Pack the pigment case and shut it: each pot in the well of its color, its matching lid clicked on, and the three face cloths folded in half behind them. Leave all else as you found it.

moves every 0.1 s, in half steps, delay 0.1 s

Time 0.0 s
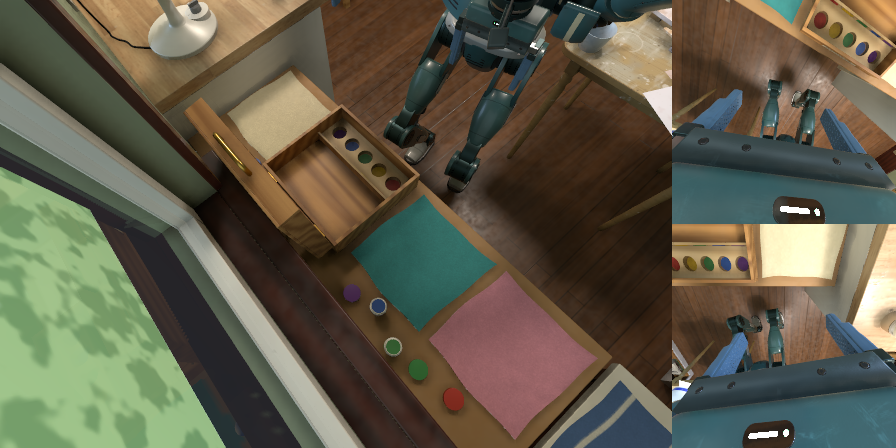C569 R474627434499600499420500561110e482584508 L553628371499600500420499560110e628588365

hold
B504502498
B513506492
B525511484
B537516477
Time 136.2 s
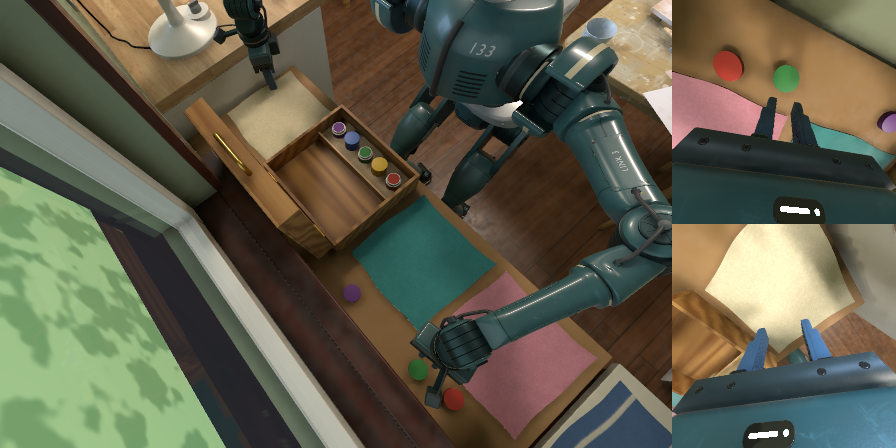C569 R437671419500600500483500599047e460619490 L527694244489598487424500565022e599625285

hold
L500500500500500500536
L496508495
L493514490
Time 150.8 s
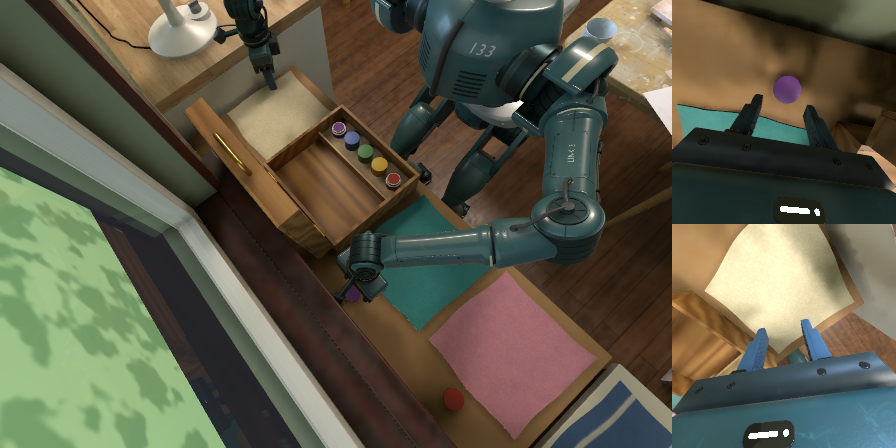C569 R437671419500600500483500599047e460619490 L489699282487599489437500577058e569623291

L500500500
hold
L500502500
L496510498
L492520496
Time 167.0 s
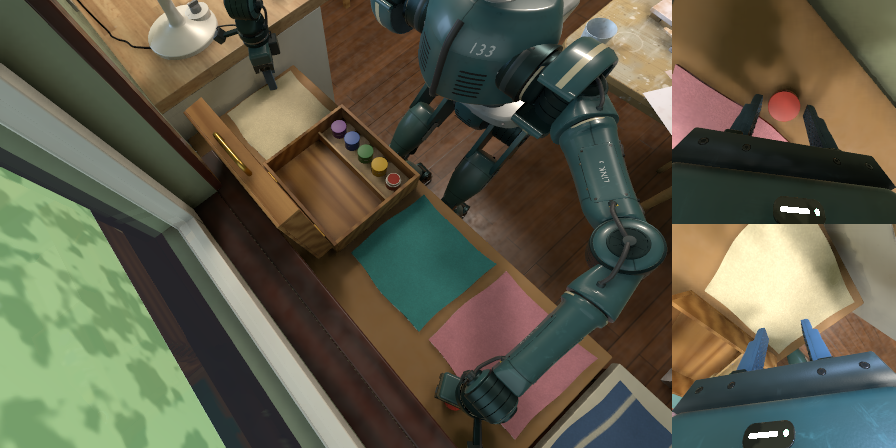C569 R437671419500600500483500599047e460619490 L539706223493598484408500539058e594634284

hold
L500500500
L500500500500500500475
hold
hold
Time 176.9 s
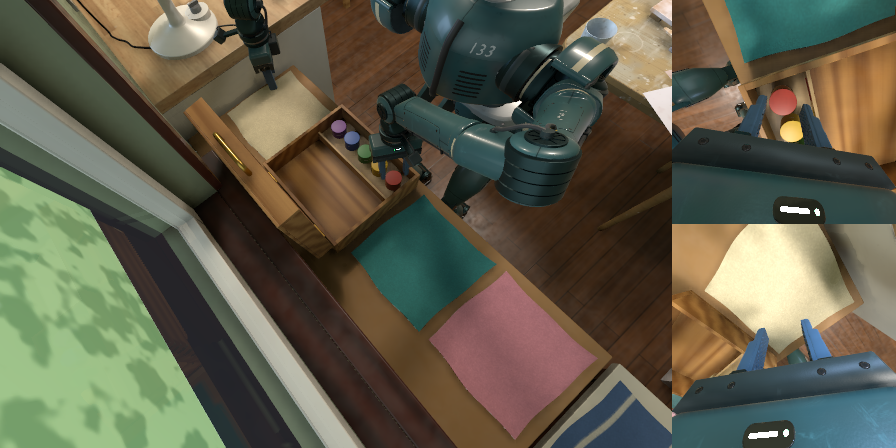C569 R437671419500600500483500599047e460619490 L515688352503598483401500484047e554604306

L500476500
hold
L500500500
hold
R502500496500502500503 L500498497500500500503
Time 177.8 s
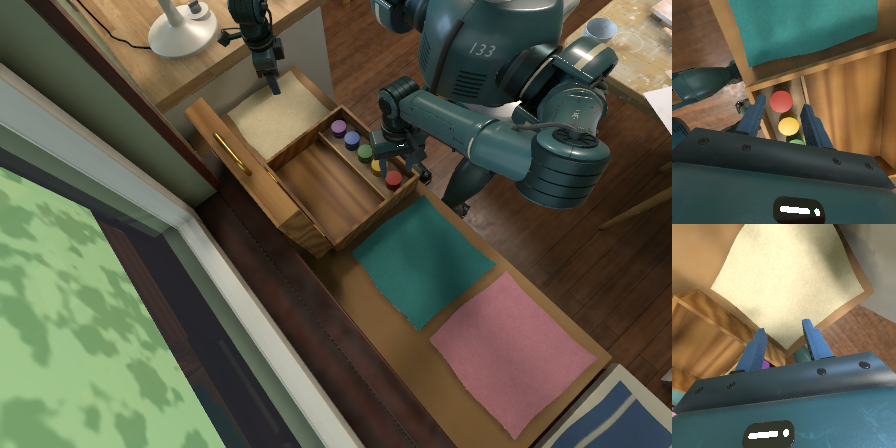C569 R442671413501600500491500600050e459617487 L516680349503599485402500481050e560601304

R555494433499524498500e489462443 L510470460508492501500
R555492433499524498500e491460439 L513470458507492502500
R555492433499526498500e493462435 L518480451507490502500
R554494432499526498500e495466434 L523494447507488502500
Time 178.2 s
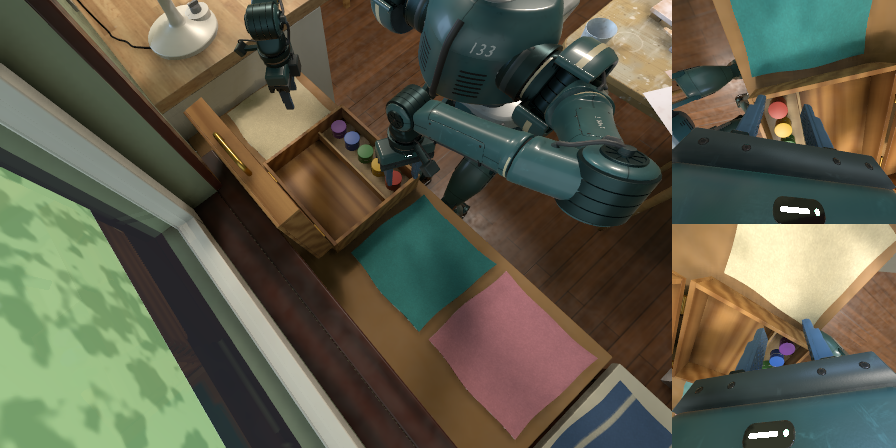C569 R454669399502600500509500600050e456609475 L518673340502600492403500475050e572602298

R554494432499526498500e498470431 L525502446505488504500
R554492432499526498500e502470430 L526504448504488502500
R555494433498524497500e507472430 L526508448504488502500
R554498432498524497500e510476427 L526510448505488504500
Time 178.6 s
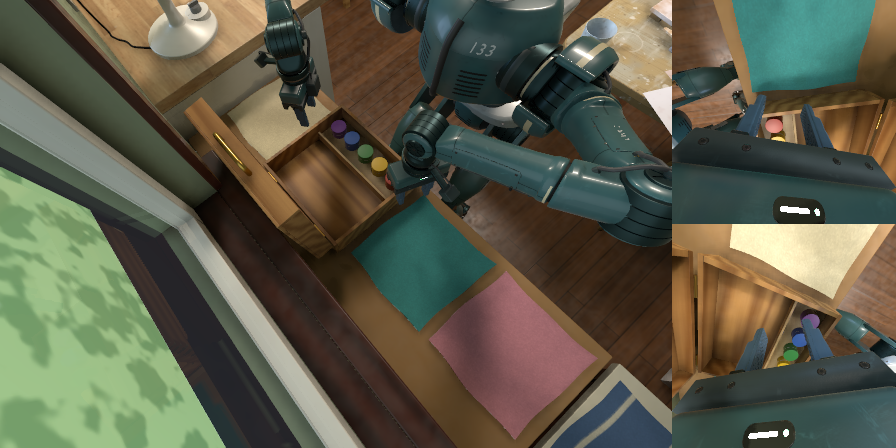C569 R465668384503600499529500596050e455602459 L524674328501600496406499466050e586606292

R554500432499524498500e513480425 L527510447504490502500
R554502432499524498500e516482425 L527510447504490502500
R554504432498522497500e517486427 L526510448504488502500
R554506432498518497500e520490427 L526510448506488501500
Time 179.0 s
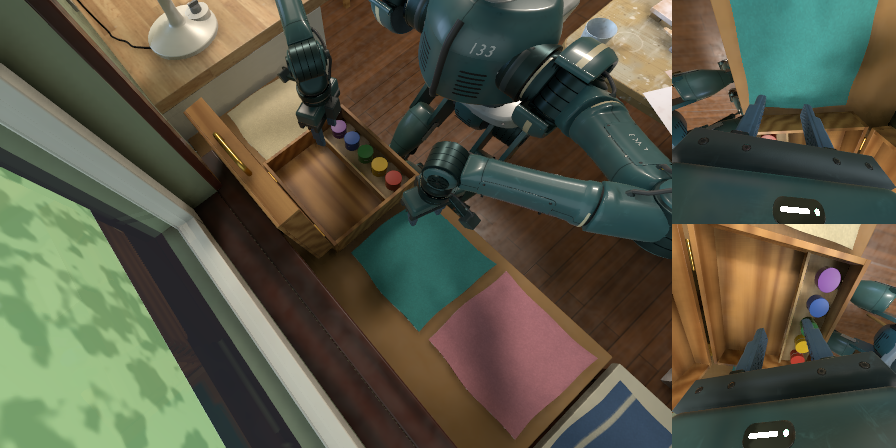C569 R477668368505600498546500589050e458597443 L529676316498600500409499458050e599612289

R554510432498516497500e523494427 L526510448507488502500
R554512432496518498500e525498431 L526510448505488504500
R554512432496518498500e528500431 L526510448504490502500
R552512433498516497500e531502431 L526510448504490502500
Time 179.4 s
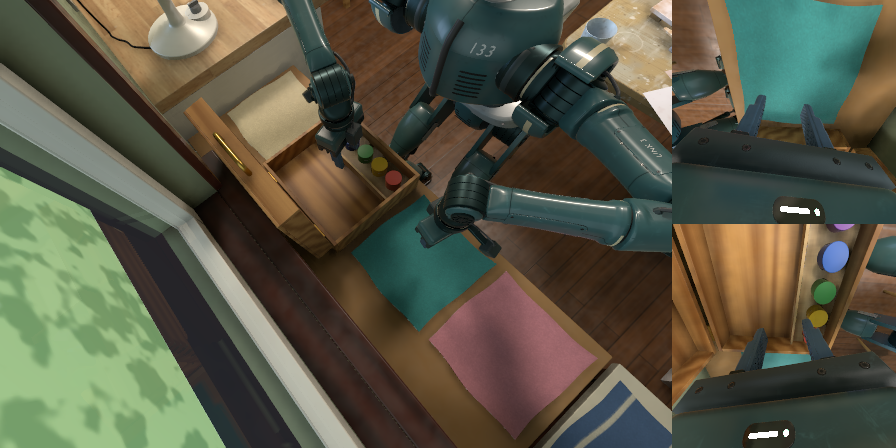C569 R489670353506600495557500582050e463596427 L535678305496600504413499450050e610618288

R552514430496516495500e534506432 L527510447504488502500
R554514432496518498500 L526510448504488502500
R554514432496518498500 L524512449504490502500
R552514433496518498500 L525516451505490504500
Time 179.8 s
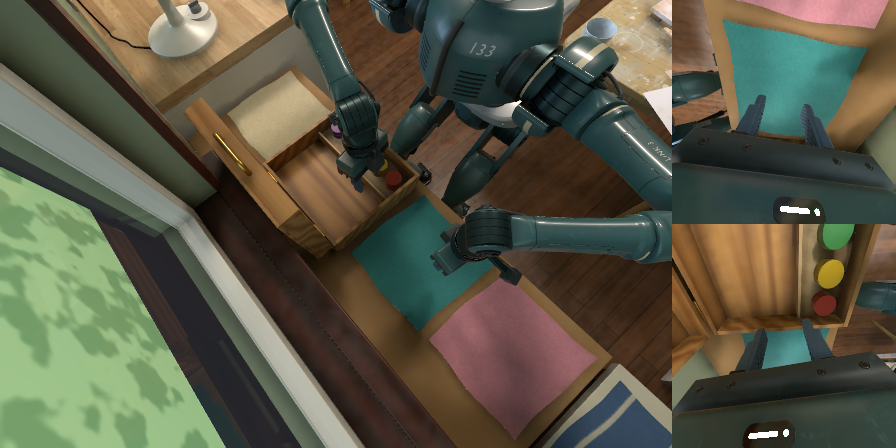C569 R500673338508599493567500574050e471597411 L540680293494600507418499443050e619623289

R550520434496518498500 L524524452505488504500
R548532438498518497500 L520530457504488502500
R537552452498512497500 L512538473503494500500
R524568469 L505544486
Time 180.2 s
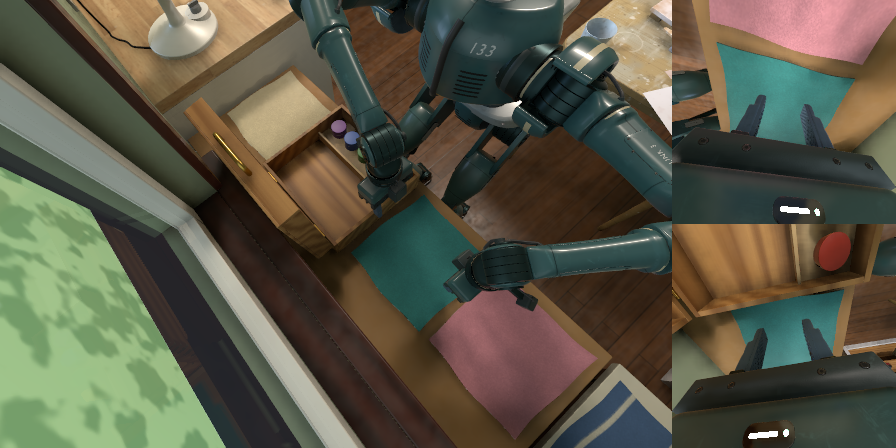C569 R511679324509599490577499564050e479602398 L545686283491599511423500437050e624628290

R514574482e515534471 L502544496
R508570491 L500542500e496502498
R504558495 L498536501
R502544496 L497528502
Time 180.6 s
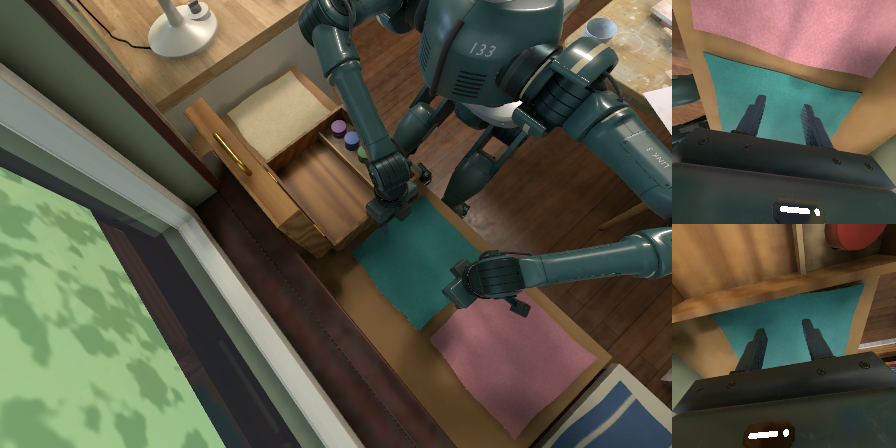C569 R514694321509599490577500564050e483609390 L545695282491599511422500437050e624630290

R502524499 L498516501
hold
hold
L500500500
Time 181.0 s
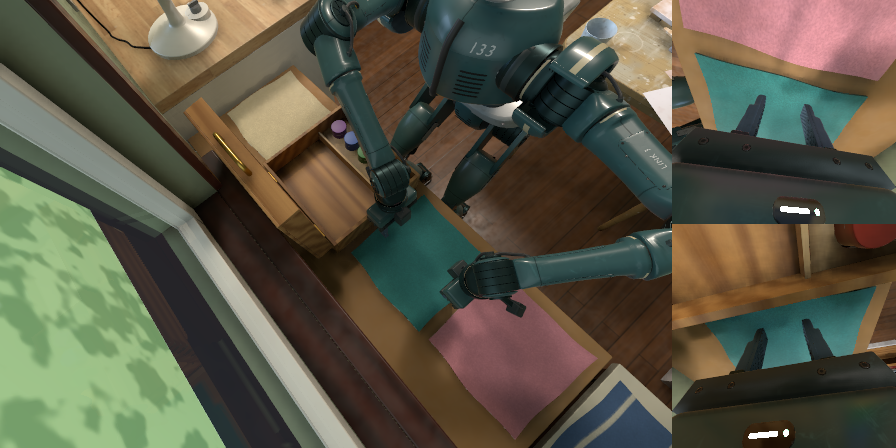C569 R514698320509599489577500564050e483613389 L545698282491599511422500437050e623630289

R500502500 L502502499
R501510502 L500510497
R501520502e493518498 L502520496
R501524502e489524498 L502524496
R501522502e492522499 L502524496e502514496
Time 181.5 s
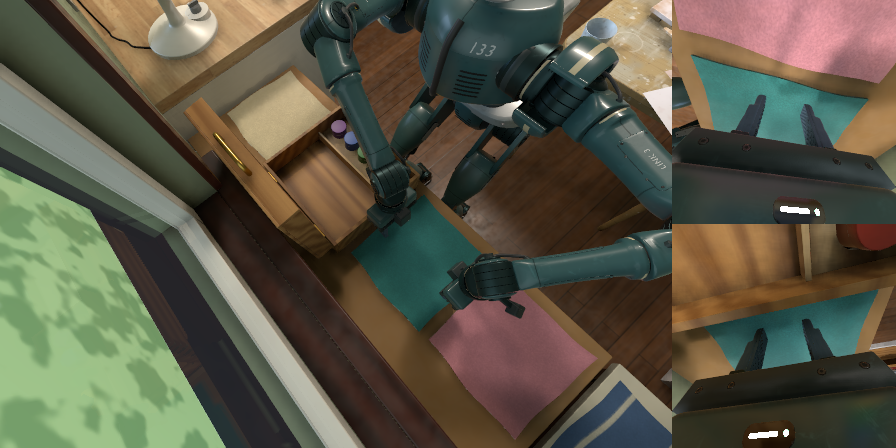C569 R514701321509599489577500564050e483614388 L545700282491599510422500437050e623630289

R502518503e496514498 L502518496
R501514502 L500512497
R500510500 L499508498
R500508500 L500510500
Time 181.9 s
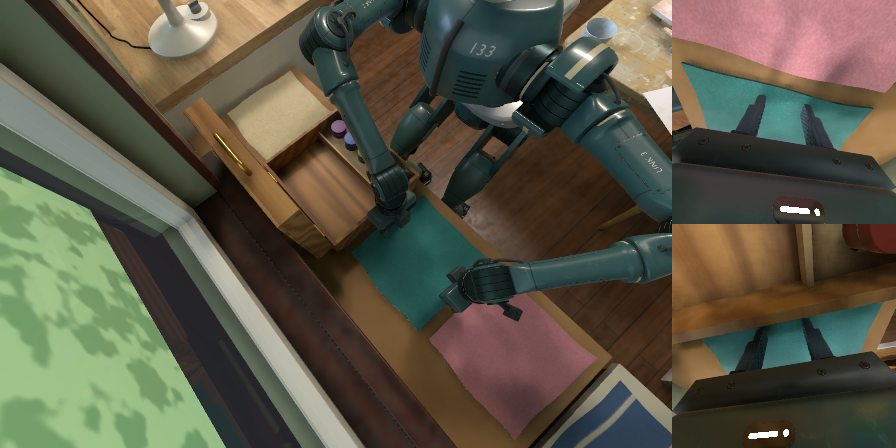C569 R514705321509599490577500564050e482618388 L546705281491599511422500437050e623632289

R500510500 L500510500
R500510500 L500508500
hold
L500504500
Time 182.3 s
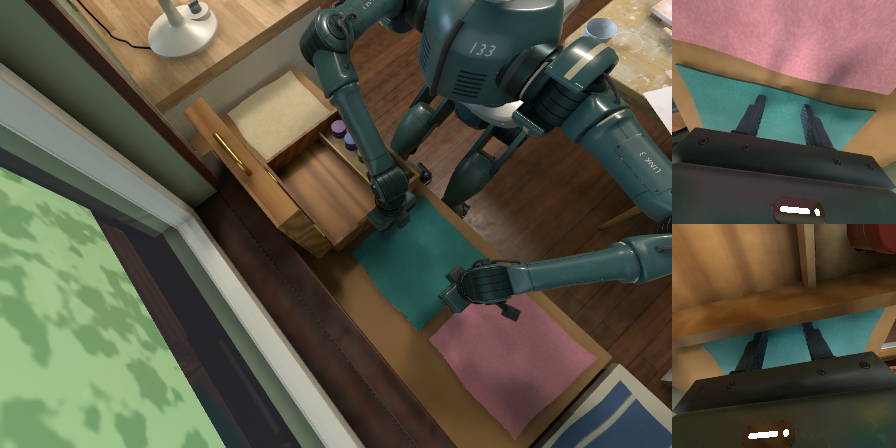C569 R514706321509599489577500564050e482619388 L546706281491599510422500437050e622633289

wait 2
R500506500500500500493 L500504500500498500493
hold
L500504500501500502493
R500504500500500500493
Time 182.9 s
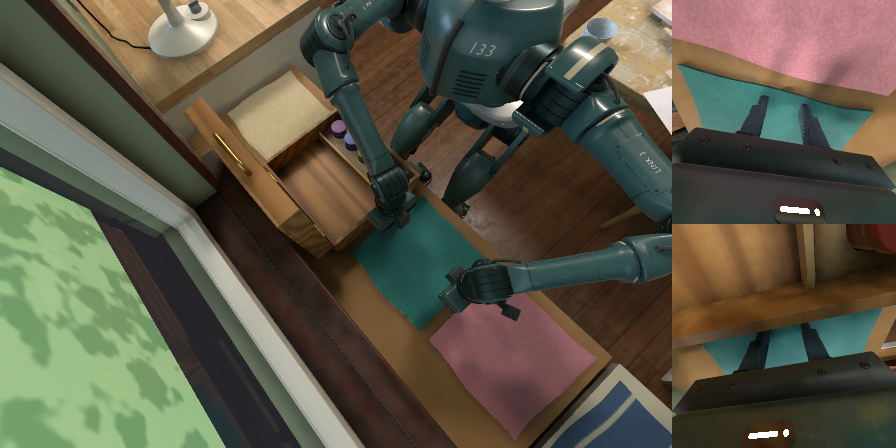C569 R514706321509599489577500563044e482619388 L546706281491599510423500436043e622633289

L500504500502500499493
R497506500500500500493
L500504500500500500493
R497504500500500500493
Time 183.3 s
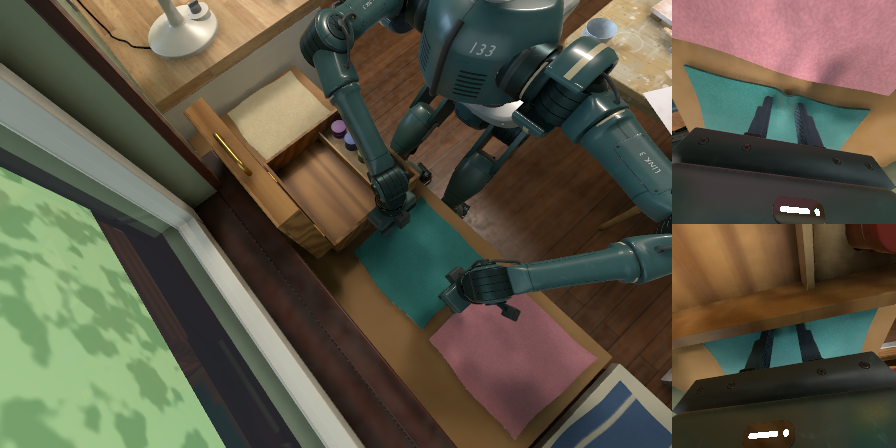C569 R514706321509599489577500563031e482619388 L545706281491599511423500436032e622633289

L502504499500500500493
R500506500500500500493
L500504500500500500493
R498506501501500502493
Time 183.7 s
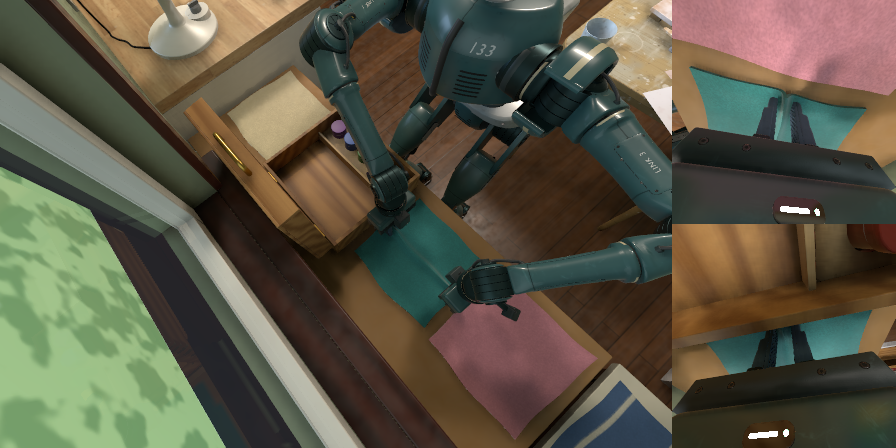C569 R514706321509599489577500563019e482619388 L545706281491599510423500437019e622633289

L501504502502500499495
R498506501500500500495
L500504500500500500497
R497504500500500500497
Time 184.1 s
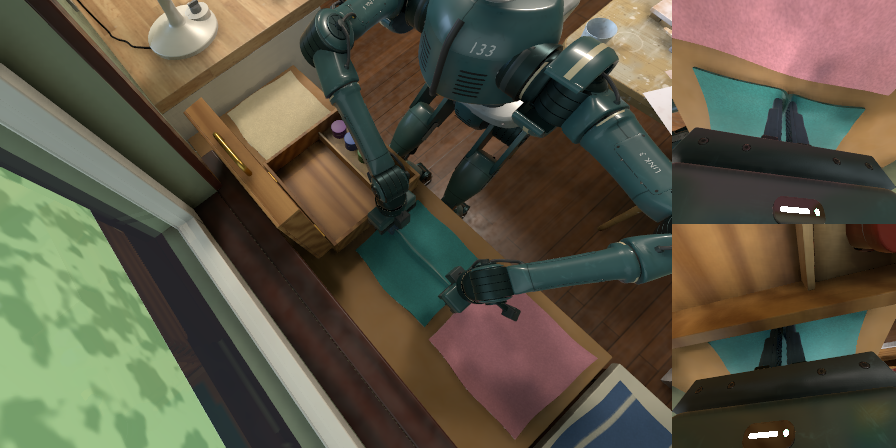C569 R514706321509599489577500563007e482619388 L545706281491599511423500436007e622633289

hold
hold
R497492500 L503490500502500499497
R497476500 L503474500502500499504
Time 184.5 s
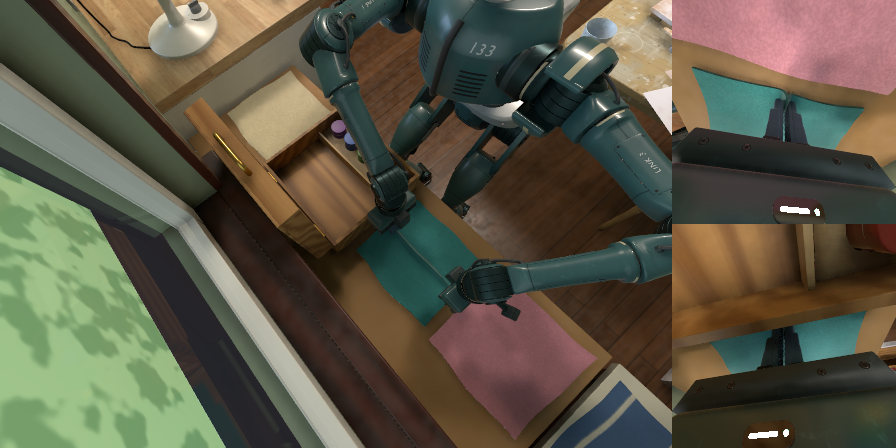C569 R514706321509599489577500563005e481619388 L545706281491599510423499436005e622633289

R500460500 L500460500
R501450502 L500450500
R498446501 L499446498
R500444500 L500444500
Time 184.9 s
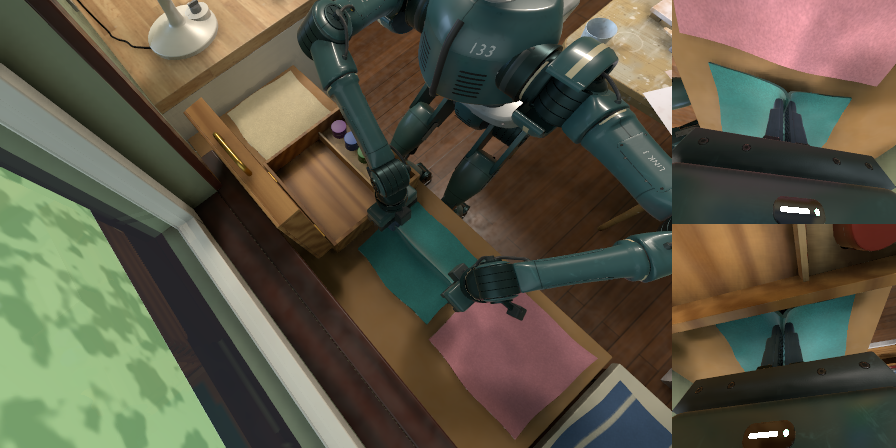C569 R514698321509599489577500563005e481614390 L546698281491599511423500437005e624632289

R499442498 L499442498
R500438500 L502438499
R500436500 L500436497
R499434498 L499436498e500478503
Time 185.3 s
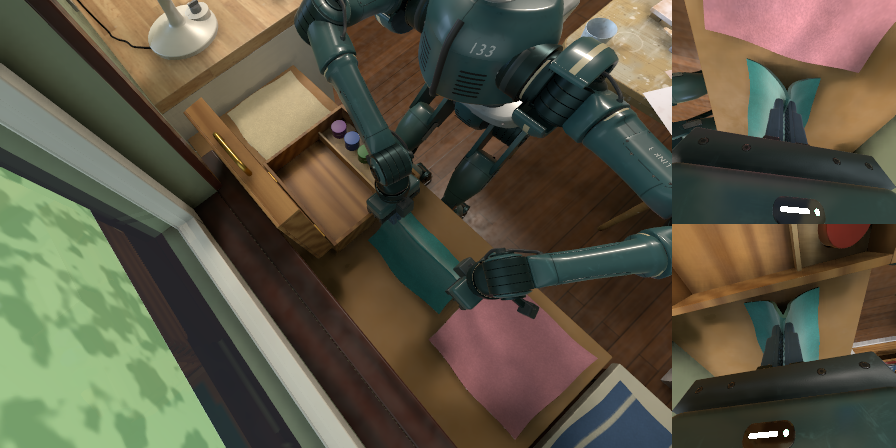C569 R514685321509599489577500563005e481609392 L546685281491599511423500437005e625630290

R499436498 L500436500
R498436501 L500434500
R500436500 L499436498
R500438500e513472508 L499440498
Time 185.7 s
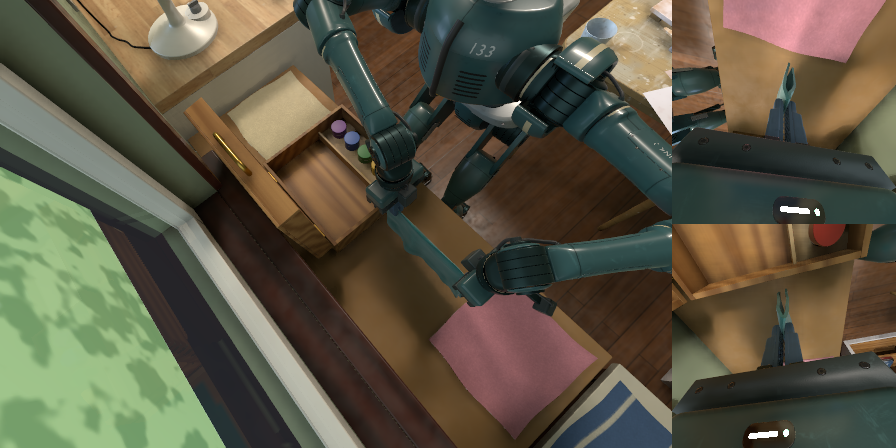C569 R514671321509599489577500563005e482603395 L546671281491599511423500437005e624626290

R500448500 L502446499
R500458500501500502500 L502458499
R500478500 L499478498
L500494500
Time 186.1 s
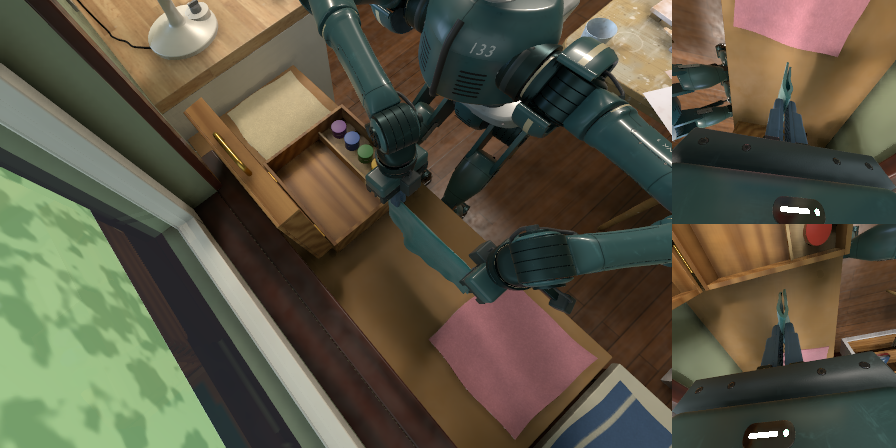C569 R514659321509599489577500563005e484598397 L546659281491599511423500437005e623622290

R500500500
hold
hold
hold
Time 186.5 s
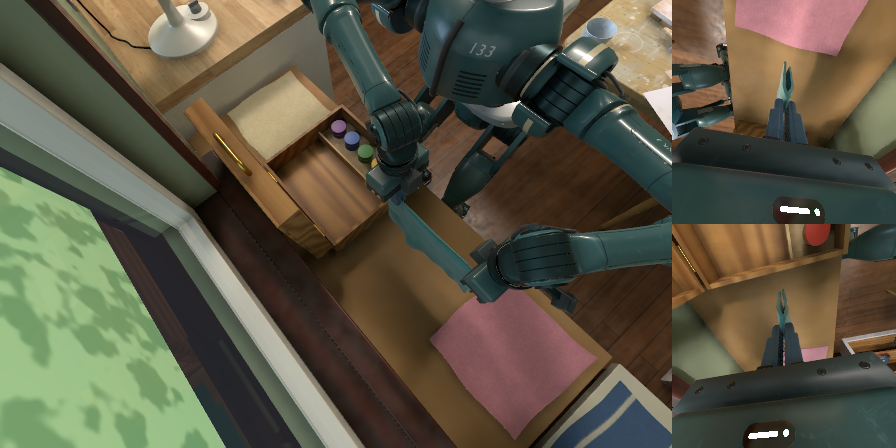C569 R514658321509599489577500563005e484598397 L546658281491599511423500437005e622622290

hold
hold
hold
hold
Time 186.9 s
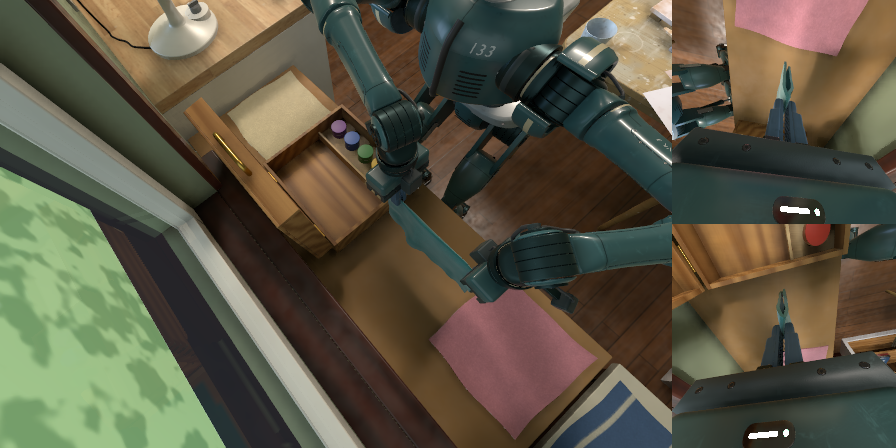C569 R514658321509599489577500563005e484598397 L546658281491599511423500437005e622622290

hold
hold
hold
hold
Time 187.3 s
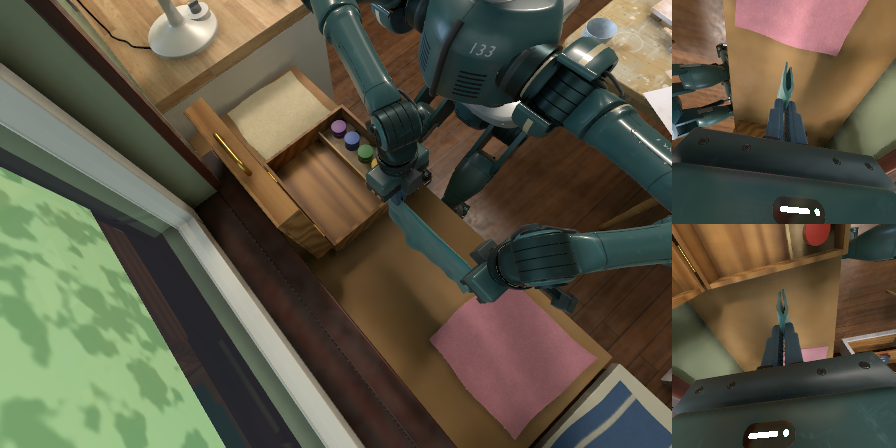C569 R514658321509599489577500563005e484598397 L546658281491599511423500437005e622622290

hold
hold
R490500507 L492500506498500501500
R480500513498500501500 L482500513
R470500520497500502500 L472500519497500502500
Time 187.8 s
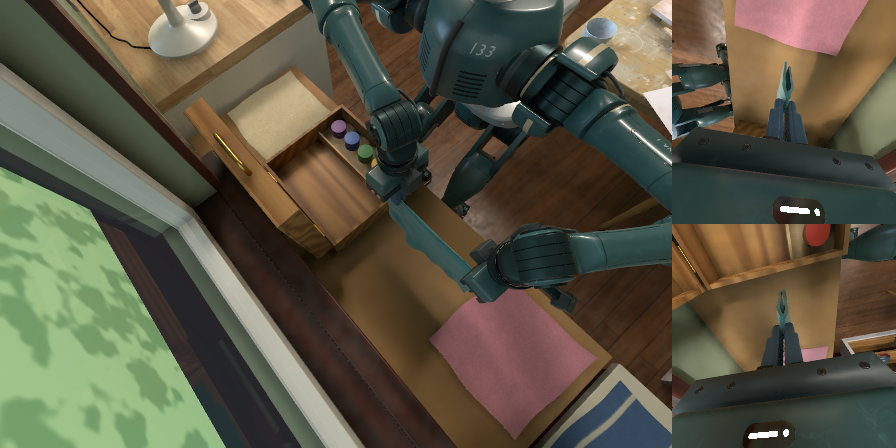C569 R514658321509599489577500564005e484598397 L545658282491599511423500437005e622622290

R465500524 L465500524497500502500
R459500529498500504500 L459500529497500502500
R451500535498500504500 L453500533496500505500
R445500540496500505500 L447500540496500505500e468476497
